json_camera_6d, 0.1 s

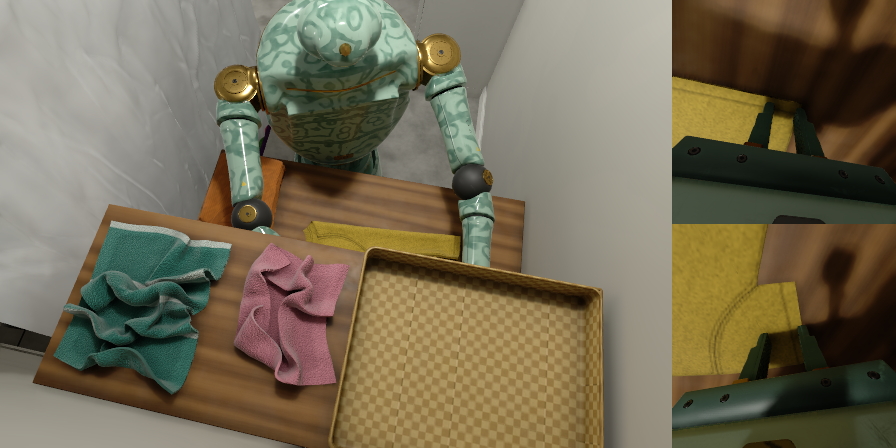R 6 274 1167, 1 38 93, 40 85 -35, 35. L 307 245 1170, 4 37 93, -11 92 -37, 26. Base. Camera 1202, -3 -37 -93
{"right": {"position": [0.006, 0.274, 1.167], "rotation": [0.916, -0.375, 0.145, 0.402, 0.846, -0.350], "gripper": 0.035}, "left": {"position": [0.307, 0.245, 1.170], "rotation": [0.993, 0.093, -0.076, -0.114, 0.924, -0.365], "gripper": 0.026}, "base": [0.000, 0.000, 0.000]}

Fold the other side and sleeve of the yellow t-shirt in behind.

{"right": {"position": [0.006, 0.275, 1.169], "rotation": [0.916, -0.375, 0.145, 0.402, 0.846, -0.351], "gripper": 0.035}, "left": {"position": [0.307, 0.244, 1.173], "rotation": [0.993, 0.093, -0.076, -0.114, 0.924, -0.365], "gripper": 0.023}, "base": [0.000, 0.000, 0.000]}
